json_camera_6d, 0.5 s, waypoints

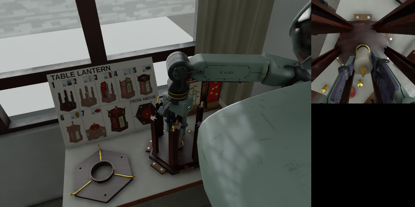R 76 89 742, 5 78 62, -73 -40 56, 37. Base. Camera 653, -4 -79 -62
{"arm": {"position": [0.076, 0.089, 0.742], "rotation": [-0.683, 0.476, -0.554, -0.729, -0.397, 0.558], "gripper": 0.037}, "base": [0.000, 0.000, 0.000]}

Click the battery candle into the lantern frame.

{"arm": {"position": [0.078, 0.103, 0.750], "rotation": [-0.683, 0.476, -0.553, -0.728, -0.397, 0.558], "gripper": 0.027}, "base": [0.000, 0.000, 0.000]}
